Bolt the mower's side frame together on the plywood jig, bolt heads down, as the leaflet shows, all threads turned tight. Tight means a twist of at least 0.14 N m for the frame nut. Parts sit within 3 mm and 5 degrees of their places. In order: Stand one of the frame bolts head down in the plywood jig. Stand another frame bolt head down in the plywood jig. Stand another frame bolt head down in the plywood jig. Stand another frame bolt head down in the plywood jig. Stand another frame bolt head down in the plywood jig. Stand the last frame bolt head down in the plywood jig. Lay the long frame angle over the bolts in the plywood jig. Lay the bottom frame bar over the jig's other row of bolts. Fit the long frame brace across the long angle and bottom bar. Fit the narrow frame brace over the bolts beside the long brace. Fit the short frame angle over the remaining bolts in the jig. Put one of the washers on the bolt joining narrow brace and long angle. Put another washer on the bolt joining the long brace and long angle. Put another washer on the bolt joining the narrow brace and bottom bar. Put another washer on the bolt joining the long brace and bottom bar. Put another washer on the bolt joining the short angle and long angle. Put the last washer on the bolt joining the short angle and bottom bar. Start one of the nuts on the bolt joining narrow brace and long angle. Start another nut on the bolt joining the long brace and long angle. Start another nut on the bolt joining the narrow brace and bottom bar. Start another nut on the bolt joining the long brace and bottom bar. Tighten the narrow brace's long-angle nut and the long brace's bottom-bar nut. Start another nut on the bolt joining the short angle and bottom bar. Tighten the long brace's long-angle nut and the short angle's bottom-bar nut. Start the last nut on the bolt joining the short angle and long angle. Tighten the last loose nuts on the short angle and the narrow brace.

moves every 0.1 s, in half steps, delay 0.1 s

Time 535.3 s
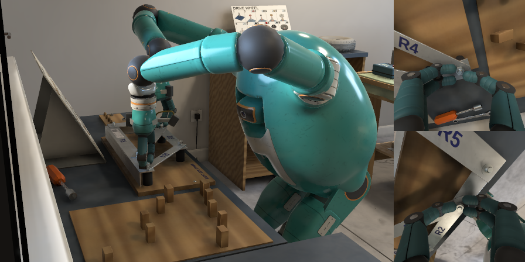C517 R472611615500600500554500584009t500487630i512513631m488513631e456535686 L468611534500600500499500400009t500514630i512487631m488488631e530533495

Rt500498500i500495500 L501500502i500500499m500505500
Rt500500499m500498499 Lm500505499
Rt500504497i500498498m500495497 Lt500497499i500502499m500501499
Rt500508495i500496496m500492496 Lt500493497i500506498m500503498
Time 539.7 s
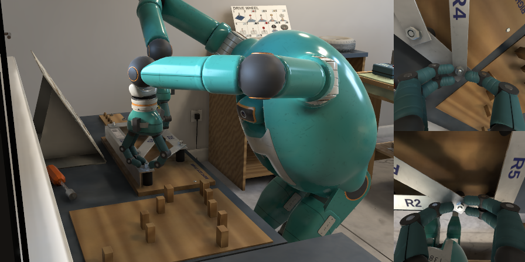C517 R472611613500600500455500589017t500482630i512515630m488517631e462518679 L469611533500600500588500453017t500518629i512483631m488485630e531545491

R501500496500416500500e496510499 L504500499500416500500e504490499
R501500498502398499500 L504500499500396500500
R504500499502396499500 L504500501500392500500
R504500499500396500500e495512504 L505500503500394500500
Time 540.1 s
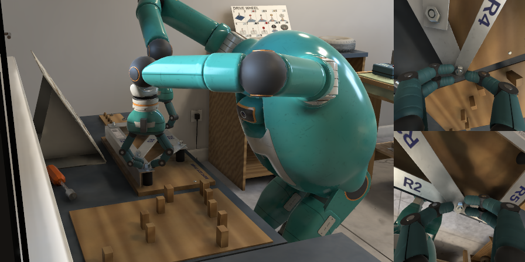C517 R473611613500600500416500555017t500482630i512516630m488517631e461520679 L470611533500600500600500504017t500518630i512483631m488484630e532544491

R504500501500394500500 L505500503500392500500e504486501
R504498501500396500500 L503500503502394499500
R504500501500396500500 L501500504502394499500
R504502501500394500500e495512504 L501502504499392498500
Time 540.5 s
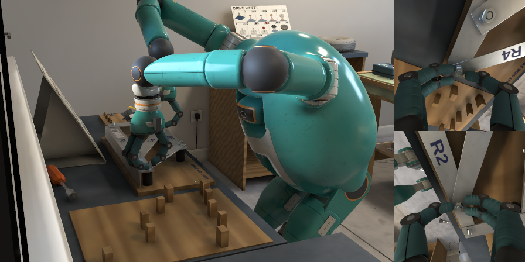C517 R474611613500600500402500479017t500482630i512516630m488517631e460523680 L470611533500600500566500575017t500518630i512483631m488484630e532542491

R503502503502396499500 L502500506499394498500
R503500503502396499500 L502498506500394500500
R501500504500396500500e496512507 L499500504500394500500e502488506
R500500506500394500500 L497500503500394500500
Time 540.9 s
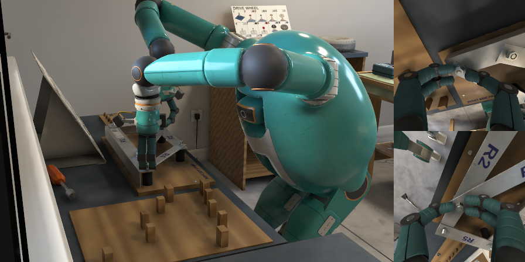C517 R475611613500600500446500416017t500482630i512516630m488517631e459526681 L471611534500600500491500600017t500518630i512483631m488484630e532541491

R502500506500394500500 L497500505500392500500
R499500504500396500500e499508504 L497500503499392498500
R497500503501394502500 L496500501501394498500e494488508
R497500503502394501500 L496500501500392500500
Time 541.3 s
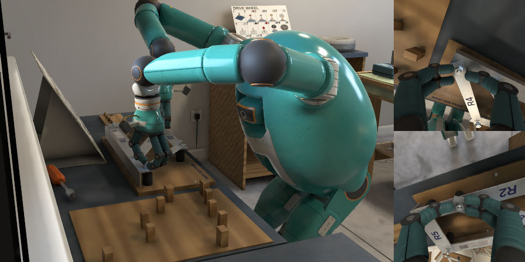C517 R475611614500600500513500401017t500482630i512516630m488517631e458528684 L470611535500600500429500570017t500518630i512483631m488484630e531539492

R497500503502396499500 L496500501500394500500
R497500503500396500500e498512507 L496500501500394500500
R497500503500396500500 L496500499500394500500
R496500501502394499500 L496500499500394500500e498486507
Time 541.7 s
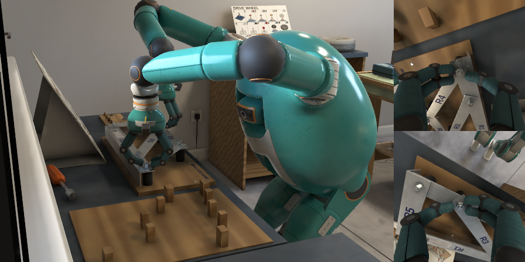C517 R474611615500600500585500448017t500482630i512516630m488517631e457530685 L469611535500600500401500487017t500518630i512483631m488484630e531537493

R496500499502394499500 L495502497501392498500
R496500499500396500500e499506502 L497500497501394498500
R496500499500394500500 L499500496499392498500
R497500497500396500500 L499498496500394500500
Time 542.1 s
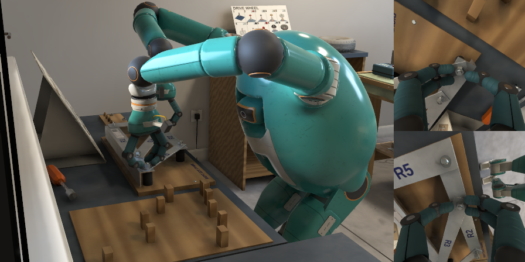C517 R473611615500600500597500525017t500482630i512516630m488517631e457533686 L468612535500600500441500419017t500518630i512483631m488484630e530535495

R497502497500402500500t500505500i500496500m500496500e498506499 L499500496500402500500t500495500i500504500m500504501e503488503
R498500499501440502500i500495500m500495500 L499500498500440500500i500505500
R500498500501480502500t500505500m500495500 L500500500500478500500t500495500i500505500m500505500
R500500500t500504500i500495500m500495500 Lt500499500i500505500m500505500
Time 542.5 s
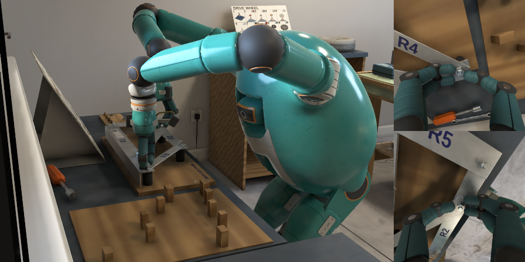C517 R472611615500600500562500578012t500485630i512514631m488514631e456534686 L468611534500600500503500400012t500515630i512486631m488486631e530533495

R500500500500500500500t500503500i500495500m500500499 Lt500502500i500505500m500505500
Rt500498500i500495500 Li500501500m500505500
Ri500495500 Lm500505499
Rt500502498i500499499m500497499 Lt500496498i500503498m500502498
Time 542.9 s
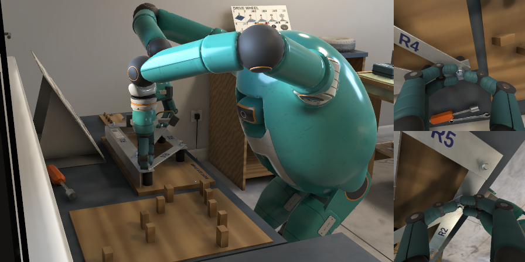C517 R472611615500600500561500579006t500488630i512508631m488513631e456534686 L468611534500600500505500400008t500515630i512489631m488492631e530533495

Rt500509495i500496497m500492497 Lt500491495i500507496m500504497
Rt500514491i500492494m500488494 Lt500492496
Rt500512492i500493495 Lt500493496i500508496
Rt500512492i500494496m500487493 Lt500493496m500502499
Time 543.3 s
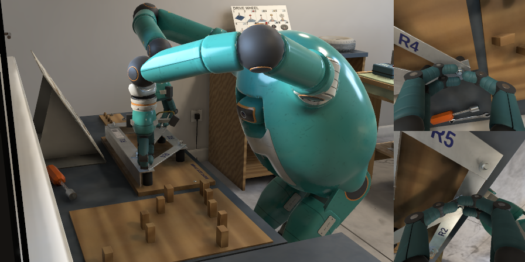C517 R472611615500600500561500579002t500489629i512504628m488513631e456534686 L468611534500600500505500400004t500513629i512489631m488496628e530533495

R500502500500506500500t500513492i500497499m500486493 L500500500500506500500t500492496i500509496
R502502501500544500500 L501500502500544500500m500502500
R503502503500586500500t500514491i500497499m500484492 L501500504500584500500t500491495i500510495m500502499
R505502503499604498500e504490501 L501502504500604500500i500511494e496506499
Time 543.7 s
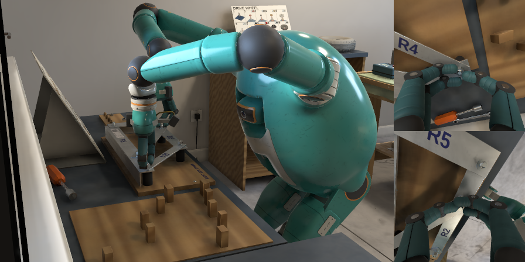C517 R472611615499600500571500570000t500490629i512500626m488513631e456534685 L468611534500600500491500400003t500513629i512489631m488498628e530533495

R505502503498606499500t500515490i500496498m500483491 L501502504500606500500t500490494i500513494m500503499
R506502500498608501500 L503502503501608502500t500488493i500514493m500503498
R506502500500608500500e504486493 L503502503501608502500t500487492i500515492m500504498
R506502498500608500500 L503502503499608502500t500486491i500516491m500504498
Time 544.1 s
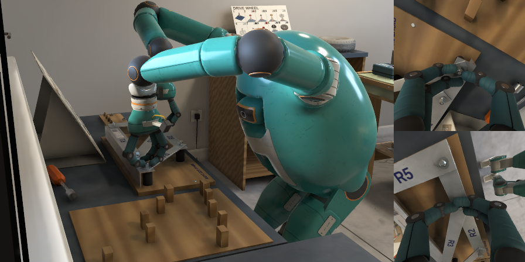C517 R473611615500600500600500499000t500490629i512499626m488514631e457532686 L469611535500600500423500437001t500512630i512489632m488500627e530535494

R505502496500608500500 L505502503499608502500t500486490i500517490
R505502494500608500500 L504502501500608500500t500485490i500518490m500504498e499506498
R505504494498608501500 L504502501500606500500
R502504493498608501500e503486491 L504502499500608500500
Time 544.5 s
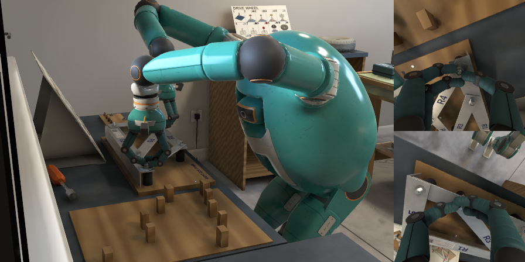C517 R474611615500600501568501427000t500490630i512499627m488514631e458530684 L470611535500600500401500512000t500512630i512488632m488502626e531538493

R502502491498606499500 L504502499500608500500
R500502492498606501500 L503502497501606502500e505508494
R500502492500608500500 L503502497501608502500
R497502490500608500500e502488487 L503502497500608500500
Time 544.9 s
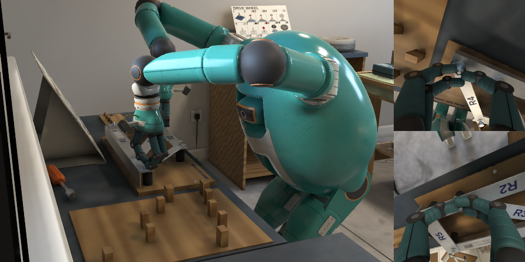C517 R475611614500600500494500400000t500490630i512499626m488514631e458527683 L470611535500600500440500580000t500512630i512488632m488502626e532540492

R495502491498608501500e505486488 L501502496500606500500
R494502493498608501500e504488493 L501502496500606500500
R494502493498606501500e504488493 L501502496500608500500
R492502494498606501500e504488493 L499502496500608500500
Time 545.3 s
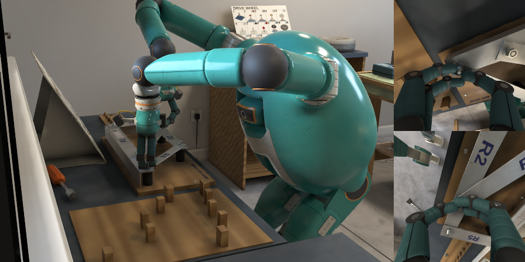C517 R475611613500600500423500436000t500490630i512499627m488513632e459524681 L471611534500600500516500599000t500512630i512488632m488502626e532542491

R493502496498606501500e505488494 L499502496500606500500i500519489
R491502498500608500500 L497502497500606500500
R491502498500608500500e505488496 L497502497500608500500e498506499
R492504500498606501500e508486498 L495502497500608500500
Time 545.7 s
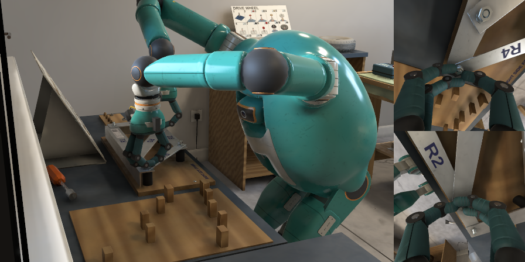C517 R474611613500600500401500511000t500490630i512499627m488513632e460522680 L470611533500600500583500556000t500511630i512488632m488502626e532544490

R492502502498600501500t500511493i500497498m500486493e508486498 L496502499500606500500
R494504502500564500500t500504498i500499499m500495498 L496502499500606500500
R496504501500524500500t500499500i500501500m500501500 L496504499500602500500t500488493i500516492m500503498
Rt500498500i500502500m500502500 L498504501500564500500t500496498i500506497m500501499
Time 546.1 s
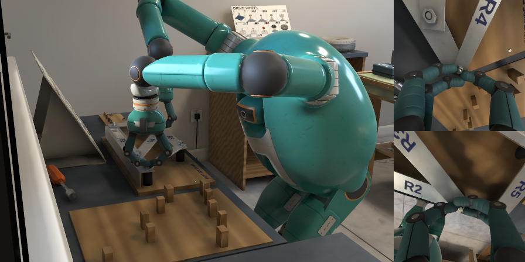C517 R473611613500600500429500570000t500490630i512499627m488514632e462519679 L469611533500600500598500479000t500511630i512488633m488502626e532545490

Rt500496500i500504500m500504500 Lt500501500i500499500m500499500
Rt500495500i500505500m500505500 L500504500t500502500i500498500m500498500
Rt500491501i500514502m500507499 Lt500504500i500497500m500496500
Rt500494500i500514503m500503499 Lt500505500i500495500m500495500
